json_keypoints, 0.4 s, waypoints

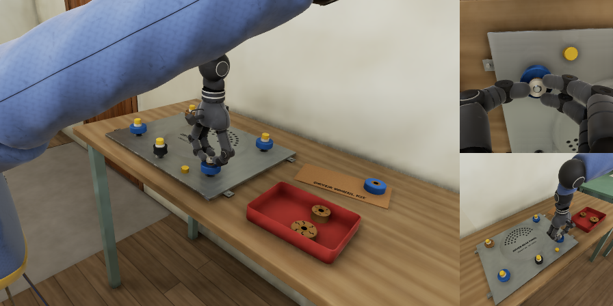R 636 -151 45, 1 0 -100, -1 100 0, 15, tips 0 -20 158, 15 18 160, -15 17 160. Base. Camera 140 -768 466, 60 66 -45, 76 -65 6
{"arm": {"points": [635.0, -150.9, 165.3, 636.3, -168.3, 45.3, 635.9, -133.2, 45.3], "thumb": [0.0, -20.2, 157.5], "index": [15.2, 17.7, 160.0], "middle": [-15.2, 17.2, 159.9]}, "base": [0.0, 0.0, 0.000]}

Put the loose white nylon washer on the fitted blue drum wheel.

{"arm": {"points": [634.8, -150.9, 158.3, 636.2, -161.0, 38.3, 635.9, -140.6, 38.3], "thumb": [0.0, -13.4, 154.1], "index": [15.2, 11.4, 156.8], "middle": [-15.2, 11.0, 156.5]}, "base": [0.1, 0.0, 0.000]}
